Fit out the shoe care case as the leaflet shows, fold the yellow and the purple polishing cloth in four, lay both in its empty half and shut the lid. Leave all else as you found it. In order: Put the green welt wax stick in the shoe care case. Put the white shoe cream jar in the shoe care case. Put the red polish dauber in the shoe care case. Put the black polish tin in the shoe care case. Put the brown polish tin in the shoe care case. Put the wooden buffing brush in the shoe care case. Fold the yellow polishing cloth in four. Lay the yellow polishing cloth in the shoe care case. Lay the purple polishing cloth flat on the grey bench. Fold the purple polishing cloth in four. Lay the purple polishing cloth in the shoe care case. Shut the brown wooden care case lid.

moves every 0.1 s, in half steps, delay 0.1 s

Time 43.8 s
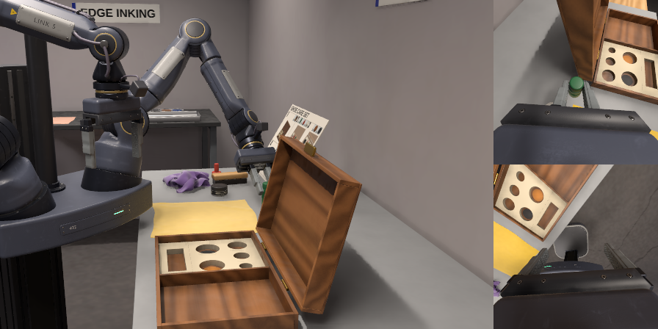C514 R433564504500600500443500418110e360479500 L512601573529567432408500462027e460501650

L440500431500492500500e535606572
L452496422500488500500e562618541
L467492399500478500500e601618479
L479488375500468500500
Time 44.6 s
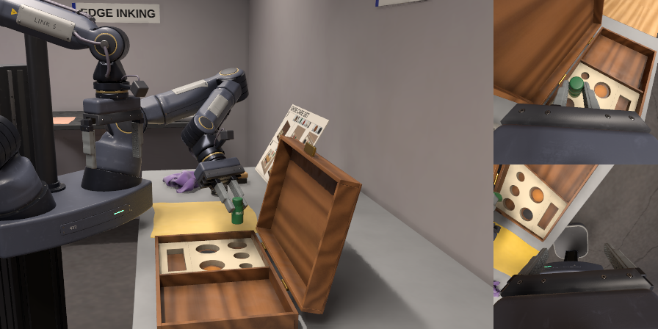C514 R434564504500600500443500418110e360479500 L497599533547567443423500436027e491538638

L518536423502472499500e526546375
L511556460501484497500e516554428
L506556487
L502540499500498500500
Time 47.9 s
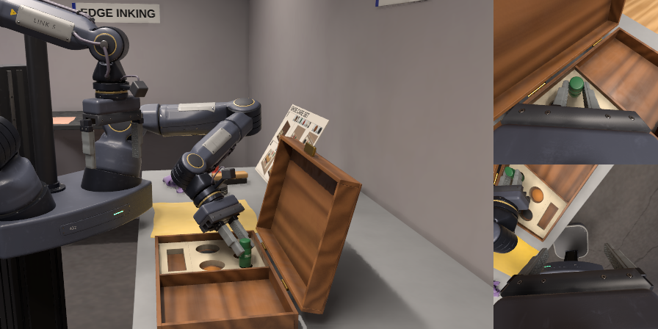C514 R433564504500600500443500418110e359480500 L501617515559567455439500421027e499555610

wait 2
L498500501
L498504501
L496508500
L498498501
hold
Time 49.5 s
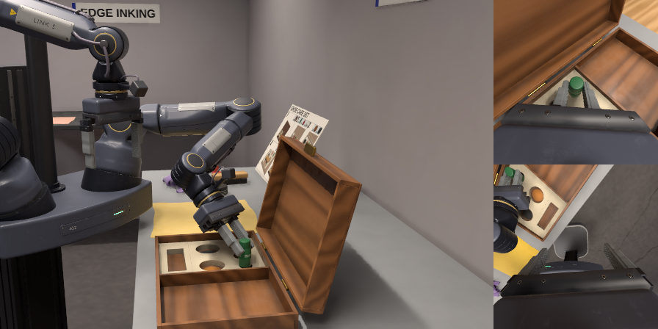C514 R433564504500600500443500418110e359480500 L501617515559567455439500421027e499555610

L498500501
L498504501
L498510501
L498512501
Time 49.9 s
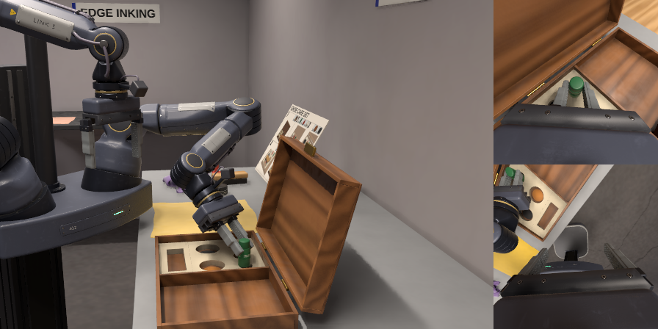C514 R433564504500600500443500418110e359480500 L501617515559567454439500421027e499555609

L498498501
hold
hold
hold
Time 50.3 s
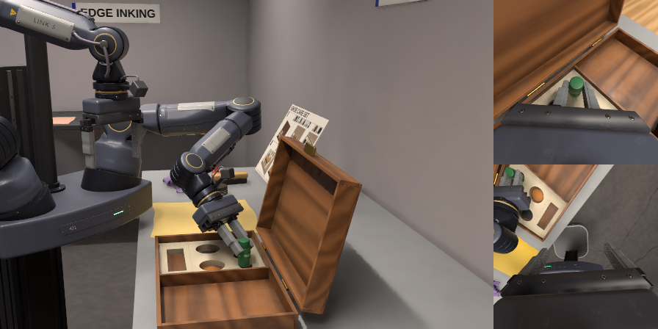C514 R434564504500600500443500418110e359480500 L501616515559567455439500421027e498554609

hold
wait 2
L501496502
hold
hold
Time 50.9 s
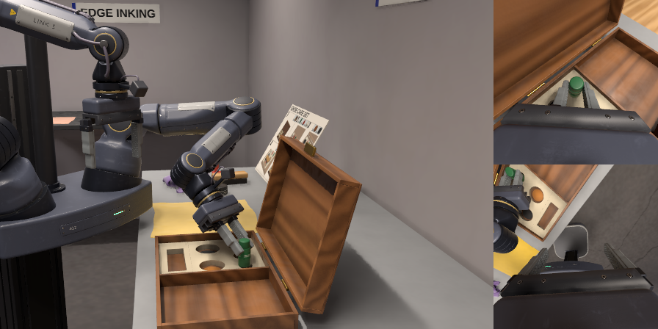C514 R433564504500600500443500418110e359480500 L501616515559567455439500421027e499554609

hold
L498502501
L498508501
L498510501
L498498501
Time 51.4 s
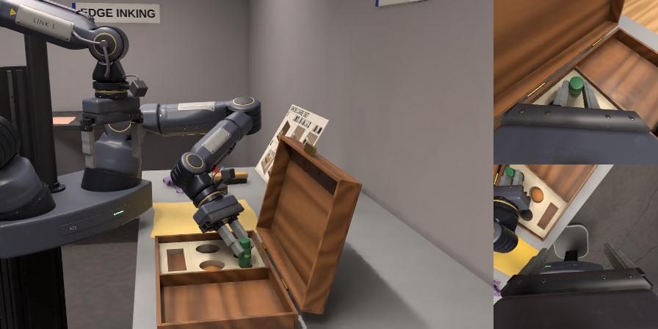C514 R433564504500600500443500418110e359480500 L501617515559566454439500421027e498554609

hold
hold
hold
hold
hold
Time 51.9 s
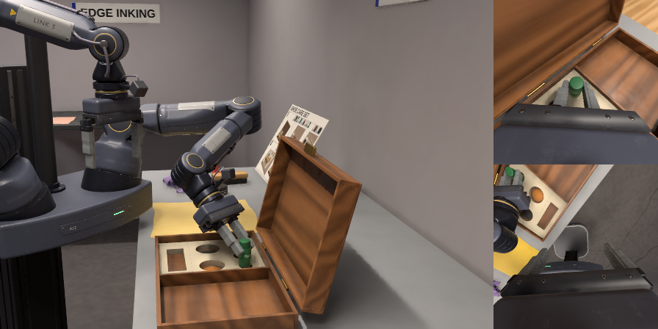C514 R433564504500600500443500418110e359480500 L501617515559567455439500421027e498554609

hold
L498500501
L498504501
L498506501
L498508501
hold
L497504503
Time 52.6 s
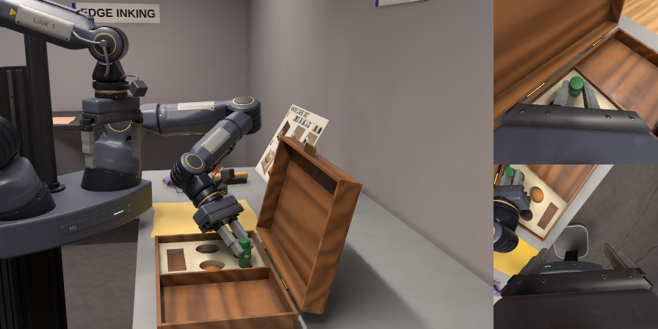C514 R433564504500600500443500418110e359480500 L501617515559566454439500421027e499554609

L497502503
L497500503500500500500
L496502501
L498504501499500498500
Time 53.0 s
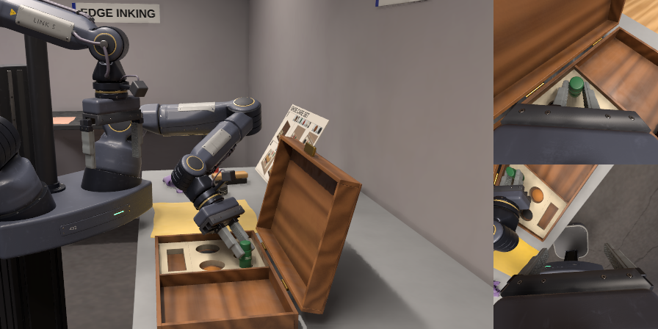C514 R433564504500600500443500418110e359480500 L501618515559566454439500421027e499555609

L498506501
L498504501
L498504501
L498504501
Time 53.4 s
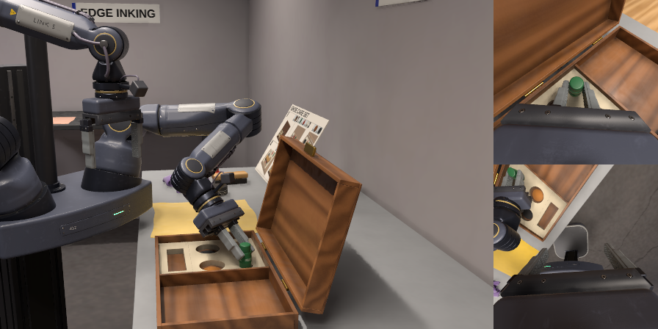C514 R433564504500600500443500418110e359480500 L501619515560566454439500421027e499556609

L498504501
L498504501
L498506501
L498506501
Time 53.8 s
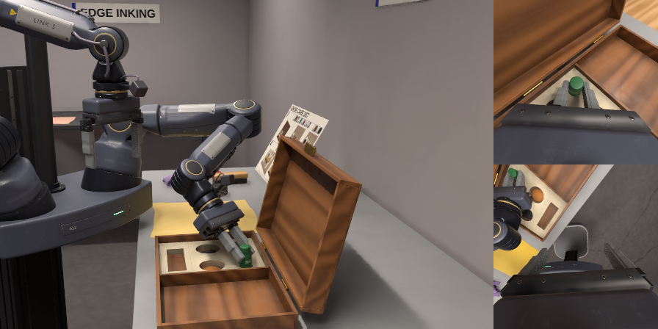C514 R433564504500600500443500418110e359480500 L501620515560566454439500421027e499556609

L498508501
L498510501500500500500
L498508501
L499506503
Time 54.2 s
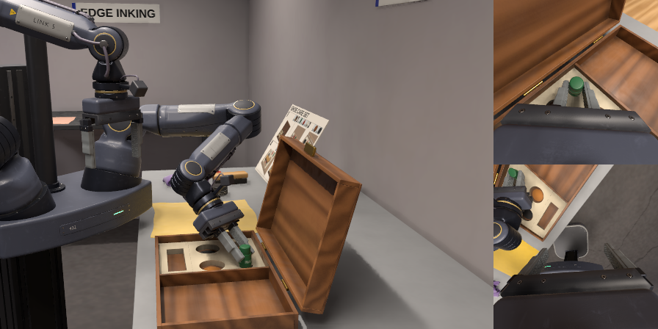C514 R433564504500600500443500418110e359480500 L501620515560565453439500421027e499557608

hold
L499504503500500500500
L498498501
hold
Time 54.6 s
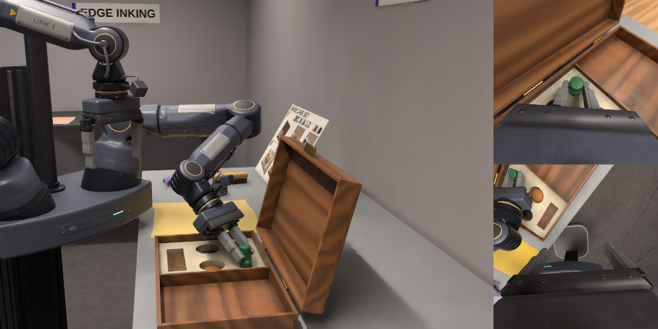C514 R433564504500600500443500418110e359480500 L501620515560565453439500421027e499557609

hold
hold
hold
R498500501500500500467 L498498501500500500514
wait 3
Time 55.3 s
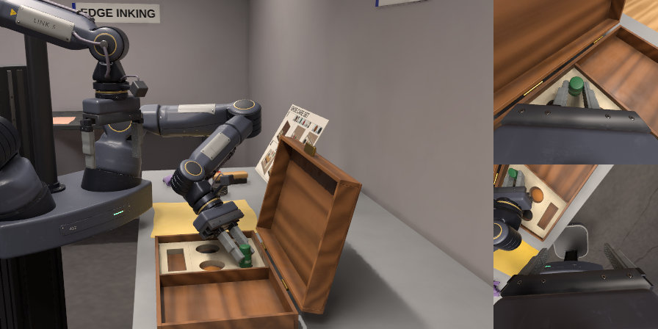C514 R434564504500600500443500418110e359480500 L501620515560565453439500421027e499556609

hold
hold
hold
hold
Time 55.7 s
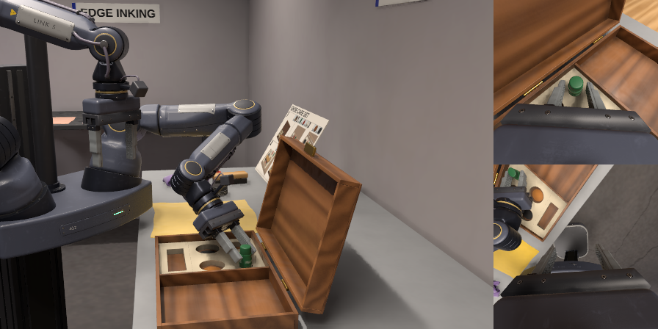C514 R434564504500600500443500418077e359480500 L501620515560565453439500421041e499556609

hold
L493486505
L486470509
L478442517e497464514
L470420524e494448519
L470414545504496505500e490430536
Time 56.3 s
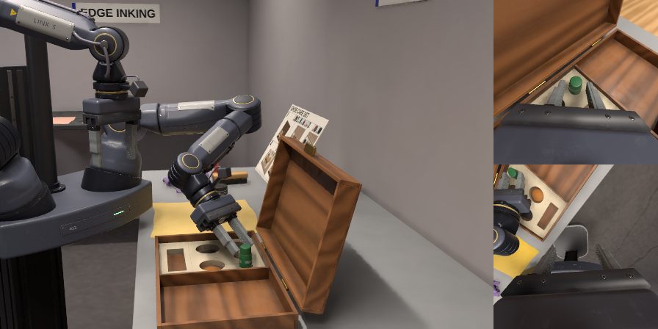C514 R434564504500600500443500418077e359480500 L499614517560565453439500421041e498552610

L472422573509492514500e480418555
L482446605515484524500e471422583
L491468629521480533500e459428607
L494480645523476538500e447438622
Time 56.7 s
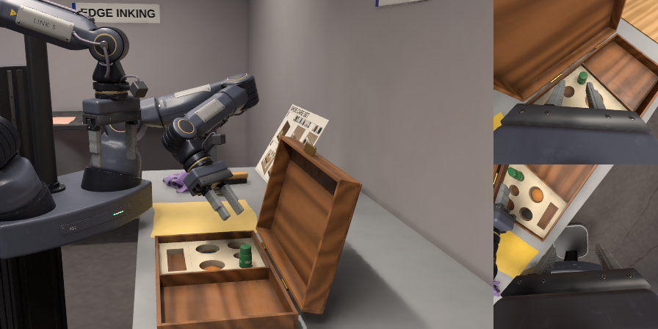C514 R433564504500600500443500418077e359480500 L494599531557572461443500418041e495537621

L494484650524476540500e435450624
R500500504 L493484648522474541500e427460619
R503502507499498498500 L493484646517474541500e417470616
R514504520499494496500 L490486645513472536500e410480613
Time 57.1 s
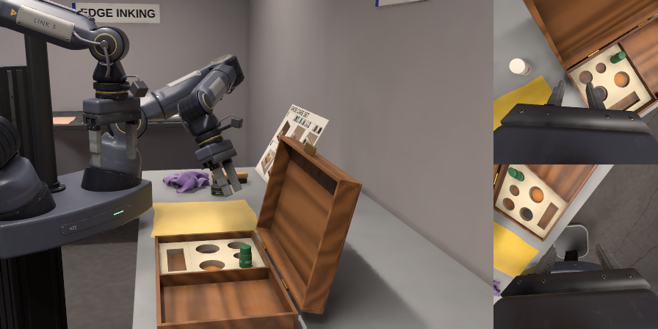C514 R434564505500600500443500418077e360480500 L493595561539590482458500409041e482526647

R529510536496488495500 L490488649510470528500e399490608
R542516555495484493500 L490492649507468523500e391500603
R550520565495480491500 L489494647504468518500e384508595
R554520570494478489500 L487496648504466516500e380516583
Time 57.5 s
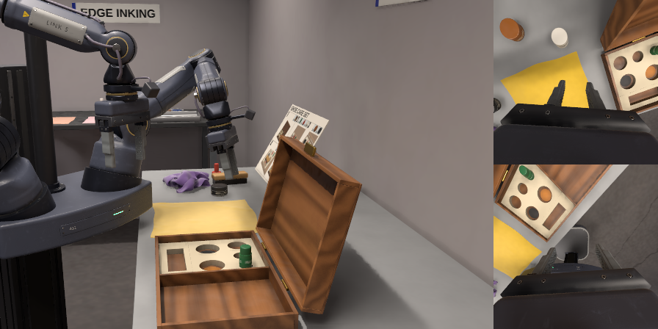C514 R439566511503600498449500414077e365480501 L491593590521597494476499403041e462523669

R554520570496480489500 L485496642503466514500e381522570
R556520571498478488500 L486494644500466513500
R554522571498478488500 L486494644500468513500
R558524575496478489500 L484496647500468513500
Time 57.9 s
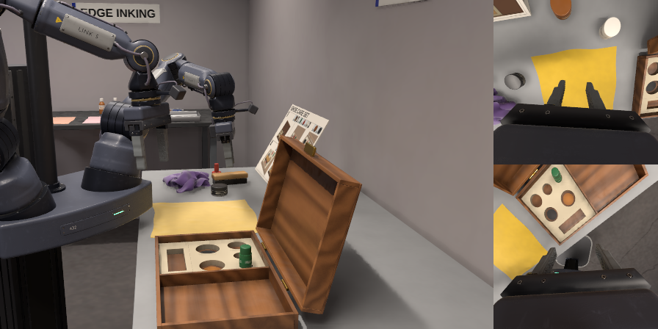C514 R451570526510599496462500407077e377481504 L488592619512599499499499400041e437528684

R562526575495478487500 L483498643500468511500e411550529
R567530577497478486500 L482502641499468509500e421566528
R570532579499478485500 L482504639501470508500e440596527
R575536581499478485500 L480506642502472506500e453620522
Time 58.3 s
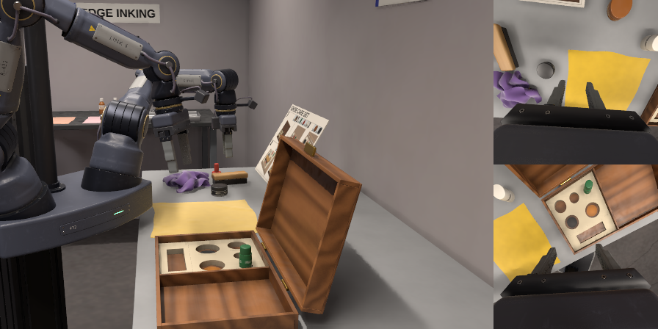C514 R464576542519598495478499402077e391484511 L485592648504600499521499402041e417537691

R580538583499476485500 L479510643500472504500e469630514
R583540586501476485500 L475512639500472504500e478616504
R588544587501476485500 L475514638501472504500e484592497
R590546588500476483500 L475516639503474501500e485566495
